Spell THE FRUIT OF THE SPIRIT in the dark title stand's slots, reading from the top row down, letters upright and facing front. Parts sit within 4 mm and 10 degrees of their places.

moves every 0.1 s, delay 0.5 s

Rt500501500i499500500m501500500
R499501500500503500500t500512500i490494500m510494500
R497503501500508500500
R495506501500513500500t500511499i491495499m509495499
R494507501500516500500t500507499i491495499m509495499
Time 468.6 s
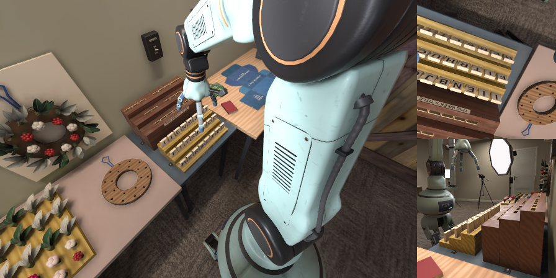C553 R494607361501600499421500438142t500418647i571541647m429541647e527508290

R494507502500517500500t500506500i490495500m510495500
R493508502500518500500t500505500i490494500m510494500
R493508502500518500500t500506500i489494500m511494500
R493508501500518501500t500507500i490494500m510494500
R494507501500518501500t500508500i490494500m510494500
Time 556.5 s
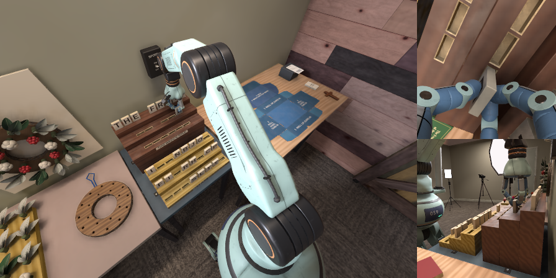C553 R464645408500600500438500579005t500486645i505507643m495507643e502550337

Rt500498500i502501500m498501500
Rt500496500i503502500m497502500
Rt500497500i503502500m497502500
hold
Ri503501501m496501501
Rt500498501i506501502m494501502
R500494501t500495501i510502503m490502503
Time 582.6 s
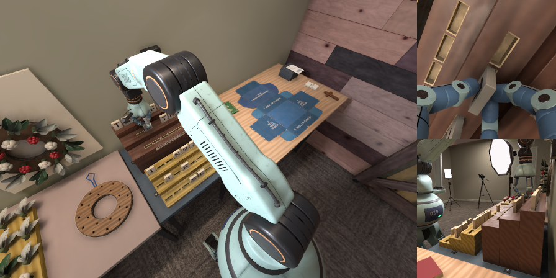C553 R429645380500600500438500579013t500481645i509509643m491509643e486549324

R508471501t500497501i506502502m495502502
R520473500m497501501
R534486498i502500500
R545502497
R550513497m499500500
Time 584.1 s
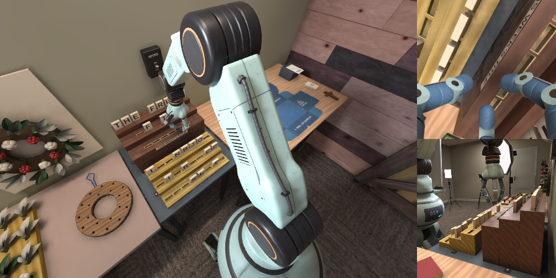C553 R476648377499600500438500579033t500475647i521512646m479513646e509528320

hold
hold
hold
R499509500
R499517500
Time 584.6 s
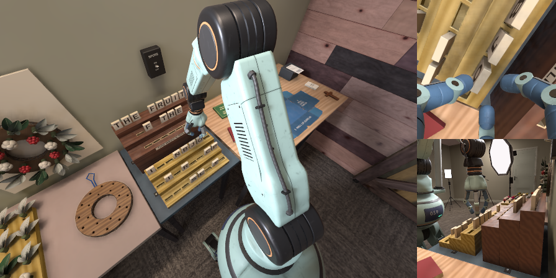C553 R491657375500600500438500579033t500475647i521512646m479513646e513528323

R500520501
R500518501
R500510500
hold
hold
Rt500506500i495497500m504497500
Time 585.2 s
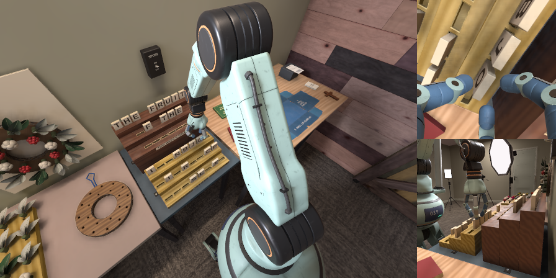C553 R491662375500600500438500579033t500475647i521512646m479513646e512532326

Rt500512500i490494500m510494500
Rt500512500i490494500
Rt500506500i496497500m506496500
Rt500500499i500500499m505497500
Rt500508496i492495495m508495495
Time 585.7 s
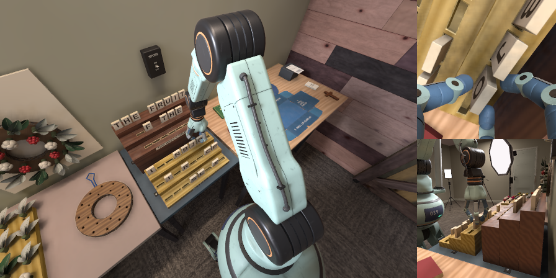C553 R491665375500600500438500579029t500478647i520511647m480512646e511533327

Rt500518491i480488488m519488488
Rt500525486i472483480m526484479
R500499500t500527483i472482478m527482477
R500490500t500529480i476481478m524481477
R500480500t500529480i477480478m523480478
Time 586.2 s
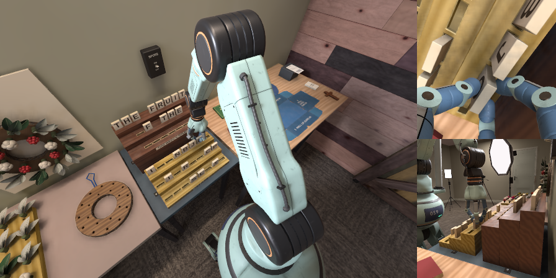C553 R491665375500600500438500579015t500484647i514509646m487508647e511533327

R499470500
R495462499t500528482i478479479m522479478
R485460497i478478479
R473462494
R461474492
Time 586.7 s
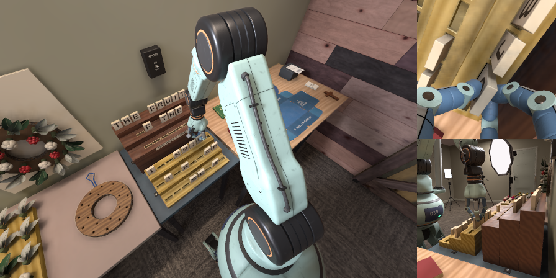C553 R491661375500600500438500579005t500487646i506508643m494508644e512531325

R454485491t500529481i479478479m521478478
R450490490
R451490489i480477480m521478479
R451490489
R450490489
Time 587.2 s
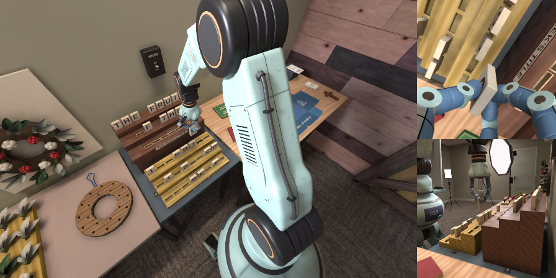C553 R480642373500600500438500579005t500487646i506508644m494507644e512523315

R450490490
R451491491t500529480i481477480m520478480
R451494494
R453498499i482476480m519477480
R460506509
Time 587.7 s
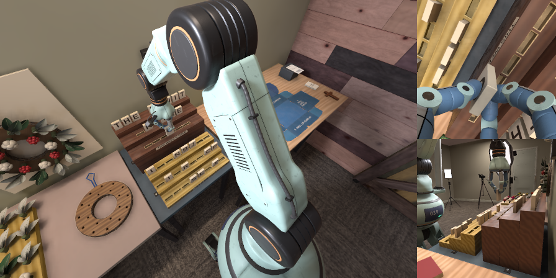C553 R449635367501600500438500579005t500487646i506507644m494507644e501527313

R469513517
R480515519t500530479i483476481m518477481
R488513516
R495506508
R499502502i484476482m517477481
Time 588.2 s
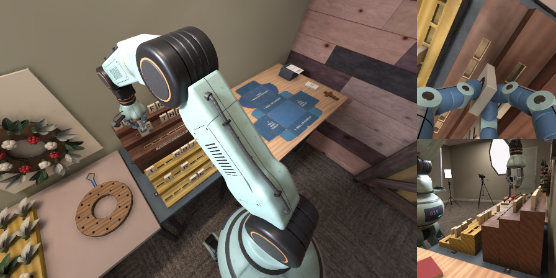C553 R426634367501600500438501579005t500486646i506507644m494507644e487539315

hold
hold
Rt500531479i485476482m516477482
R500501501
R500503501i486475483
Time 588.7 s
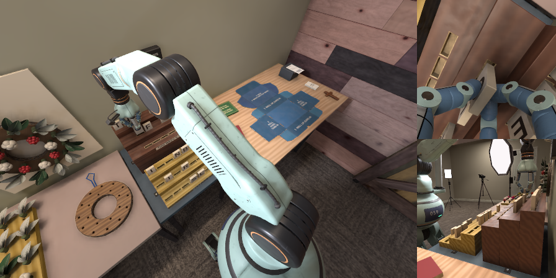C553 R420639374500600500438500579005t500486646i506507644m494507644e482549320

R500504501t500531478m515476482
R500505500t500529481i474482475m526482475
R500506500
R500506500
R500505500
R500505500
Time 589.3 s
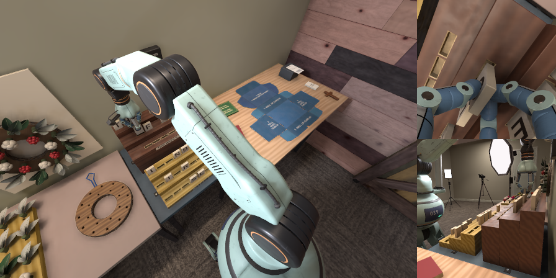C553 R420640374500600500438500579005t500486646i506506644m494506644e482549320

R500505500
R500505500
hold
hold
hold
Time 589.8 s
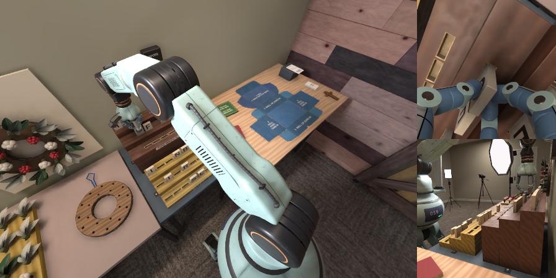C553 R420644374500600500438500579005t500486646i505507644m494507644e482550321

Rt500517491i485488488m515488488
Rt500502499i498499499m502499499
Rt500498500i502501500m498501500
Rt500496500i503502500m497502500
Rt500494499i507503500m493503500
Rt500493500i511503502m490503502
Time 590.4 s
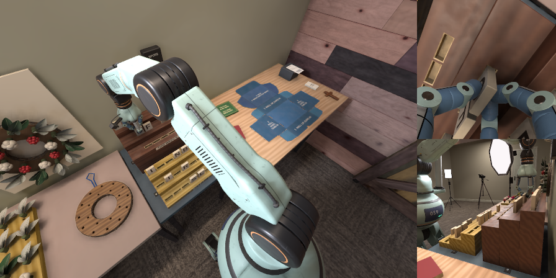C553 R420645374500600500438500579005t500486646i505507644m494507644e481551321

Rt500496500m491502502
Ri506501502
R500494500t500497500i506501501m494501501
R499481501i504501501
R504472500
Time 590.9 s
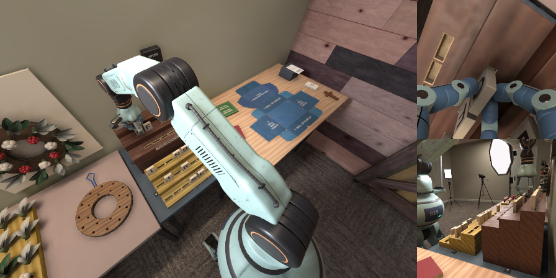C553 R420645374500600500438500579019t500479646i512511644m488511644e481551321

R514471497
R527482493
R540501491i501500500
R547515489
R549519488
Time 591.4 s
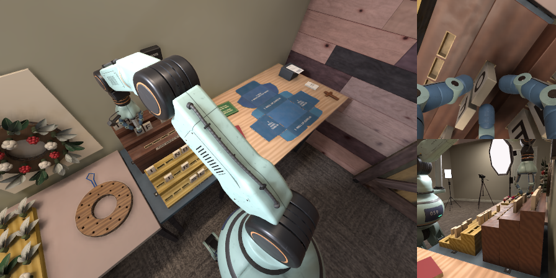C553 R421638374500600500438500579032t500475646i521512646m479512646e483547320

R548519489
R548520489
R548520489
R548520489
R549520488
